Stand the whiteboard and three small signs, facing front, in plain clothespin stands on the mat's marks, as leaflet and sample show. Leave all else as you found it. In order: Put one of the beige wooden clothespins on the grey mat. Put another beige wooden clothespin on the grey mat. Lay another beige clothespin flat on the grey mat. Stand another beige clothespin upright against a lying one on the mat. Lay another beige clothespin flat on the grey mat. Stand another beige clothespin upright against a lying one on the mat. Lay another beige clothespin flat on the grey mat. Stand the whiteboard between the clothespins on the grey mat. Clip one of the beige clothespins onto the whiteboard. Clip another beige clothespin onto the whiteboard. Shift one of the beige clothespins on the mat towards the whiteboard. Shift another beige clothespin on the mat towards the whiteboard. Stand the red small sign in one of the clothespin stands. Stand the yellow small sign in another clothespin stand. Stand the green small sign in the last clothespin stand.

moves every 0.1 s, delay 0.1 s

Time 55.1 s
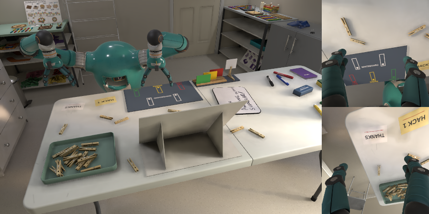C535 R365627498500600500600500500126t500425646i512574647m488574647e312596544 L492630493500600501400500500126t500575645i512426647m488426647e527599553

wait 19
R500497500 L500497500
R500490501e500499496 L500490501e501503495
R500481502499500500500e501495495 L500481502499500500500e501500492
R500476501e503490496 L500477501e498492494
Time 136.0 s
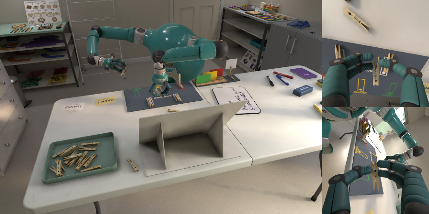C535 R440642569595514473493423436009t500485629i512512630m488512630e380605654 L491659511501600500402501478010t500515629i512488630m488488630e565593508

R500506499532503480500 L462500521500534501500
R500504500528502484500 L467500518500529501500
R501503500521501489500 L476500514500522500500
R501502500513500493500 L485500509500514500500
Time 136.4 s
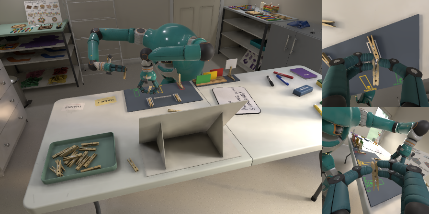C535 R440644569596502472475460412009t500485629i512512630m488512630e380608652 L477659519500600500402501522010t500515629i512488630m488488630e550595507

R501501500506500496500 L493500504500507501500
hold
R500500500500500500500 L500500500
hold
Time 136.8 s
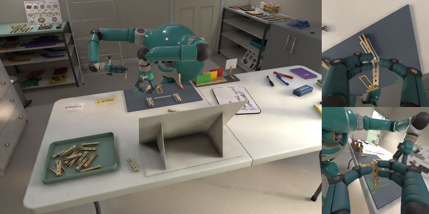C535 R440644569596500472474466410009t500485629i512512630m488512630e380608651 L475659520500600500404500528010t500515629i512488630m488488630e549595507

B500500501
B498497508
B495493520
B491488535
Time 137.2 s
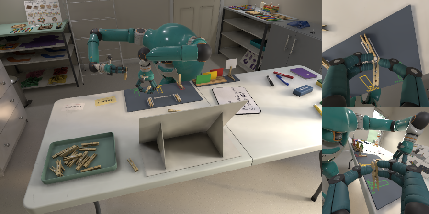C535 R442644568597500475477466409009t500485629i512512630m488512630e379608649 L478659520500600500403500525010t500515629i512488630m488488630e552595509

B487483548
B485479559
L500499501500500499500 B483475567
B482474571
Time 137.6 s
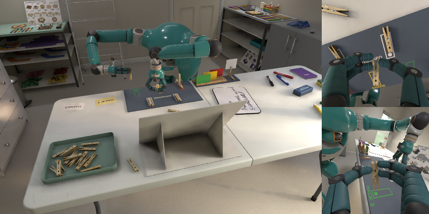C535 R450644566599500489490466407009t500485629i512512630m488512630e377608638 L493659524500600500401500511010t500515629i512488630m488488630e565595521

L499500500 B482474572
B483475570
B484477565
B486479557
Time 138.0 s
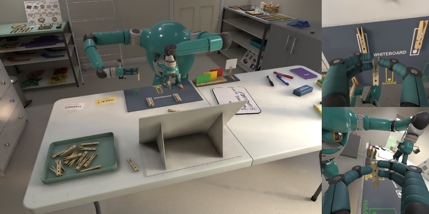C535 R463644565599500511510466407009t500485629i512512630m488512630e376608620 L514659532500600500401500489010t500515629i512488630m488488630e584595545

B488483547
B492488534
B495494520
hold
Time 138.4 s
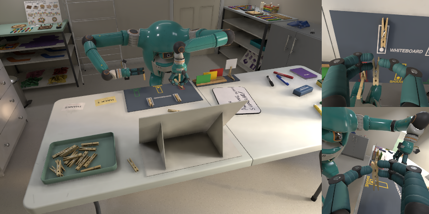C535 R471644565597500524523465409009t500485629i512512630m488512630e378608606 L525659540500600500403500476010t500515629i512488630m488488630e595595565

hold
hold
hold
hold
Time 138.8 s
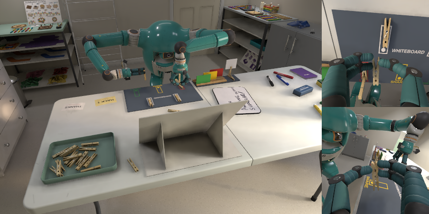C535 R471644565597500524523466409009t500485629i512512630m488512630e378608606 L526659540501600500403501476010t500515629i512488630m488488630e595595565

hold
R509500502t500506498i500494497m500494497 L488500501t500495497i500505497m500504498
R519500504t500512494i500489494m500489494 L475500503t500491495i500508495m500507496
R527501506t500517489i500485490m500485491 L463500504t500487493i500511494m500510495
R532503506500501500500 L457502504i500511494
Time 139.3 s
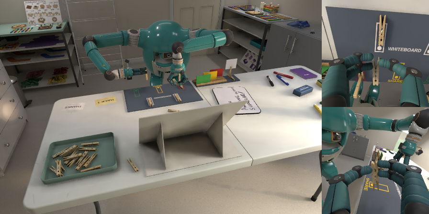C535 R477644566597500524523466409008t500486629i512511630m488511630e379609604 L519659541501600500403501476008t500514629i512489630m488489630e587595562

R533509507t500518489i500484491m500484491 L454507505500501501500t500488493i500511494m500511495
R528516506 L457513505t500489493i500510495m500511495e462506491
R518521504 L468522504e471507494
R509524502500501500500 L479527502t500488493m500511494e480512495
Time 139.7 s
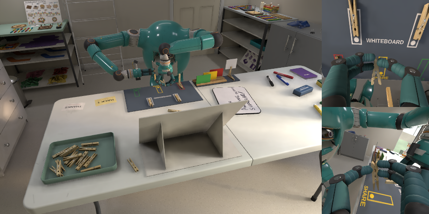C535 R489648569597500524522466409008t500486629i512511630m488511630e382613599 L502662542500600500403500477003t500512629i512492629m488491630e574597558

R503520500 L490523501
R500513500 L497516500
R500506500 L500508500
L500503501
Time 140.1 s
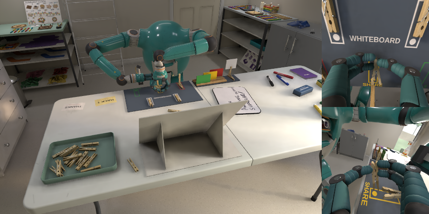C535 R491656569597500523521466409008t500486629i512511631m488511630e384618597 L496672543500600500403500477003t500511629i512492630m488491630e568602557

hold
hold
hold
R500501500 L500501500
R500503499499500501500 L501503500500502500500
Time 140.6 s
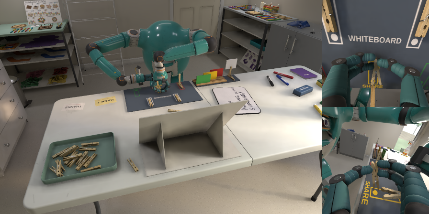C535 R491657569597500523521466409008t500486629i512511631m488511630e384618597 L496672543500600500403500477003t500511629i512492630m488491630e568602557

R500505499499501501500 L501504501500503500500
R500505499499501501500 L501504501500503500500
R500505499499501501500 L501505501500503500500
R500505499 L502505500500503500500
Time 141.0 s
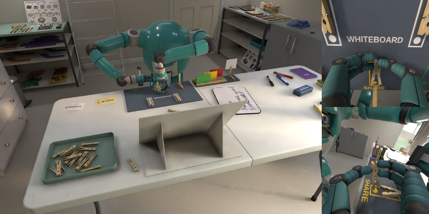C535 R491659569598502522521464409008t500486629i512511631m488511630e384619597 L496674544500600500402500481003t500511629i512492630m488491630e569603557

R500505500 L501504500500502500500
R500505500
R500505500
R500500500
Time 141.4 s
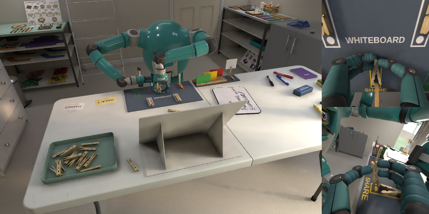C535 R491660569598502522521464409008t500486629i512511631m488511631e385619596 L496675544500600500401500483003t500511629i512492630m488491630e569604556

L500500499
hold
hold
hold
hold
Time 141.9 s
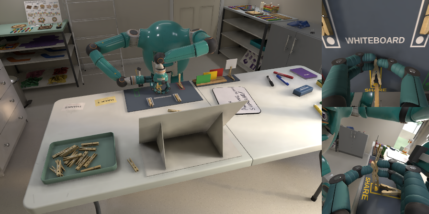C535 R491660569598502521521464409008t500486630i512511631m488511631e384619597 L496675543500600500401500483003t500511629i512492630m488491630e569604556

L498500504
L496500508500501500500
L496500510
L497500510
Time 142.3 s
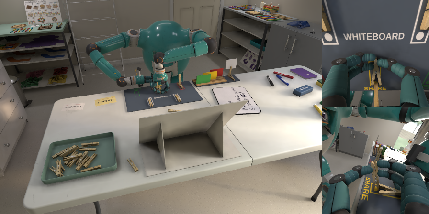C535 R491660569598502521521464409008t500486630i512511631m488511631e384619597 L495675546500600500401500484003t500511629i512492630m488491630e568603556

L498500508
L498501507
hold
L500500501t500491494i500507497m500509495
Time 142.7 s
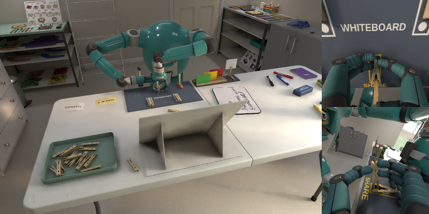C535 R491660569598502521521464409008t500486630i512511631m488511631e384619597 L494675549500600500401500484003t500511629i512492630m488491630e568603556

Lt500497498i500502499m500503499
Lt500501500i500499500m500499500
Lt500502500i500498500m500498500
Lt500503500i500497500m500497500
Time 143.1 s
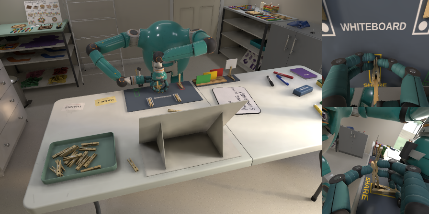C535 R491660569598502521521464409008t500486630i512511631m488511631e384619597 L494675549500600500401500484006t500513629i512491630m488489631e568603556

Lt500504500i500496500m500496500
Lt500506500i500493500m500493500
Lt500504500m500495500
Li500495500
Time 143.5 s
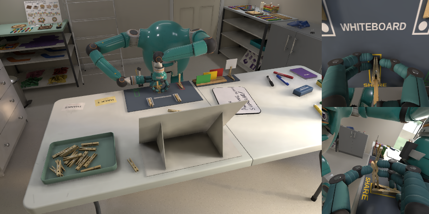C535 R491660569598502521521464409008t500486630i512511631m488511631e384619597 L494675549500600500401500484018t500519629i512485630m488483631e568603556

hold
L500499500t500502500i500497500m500498500
L500494500
L500488499
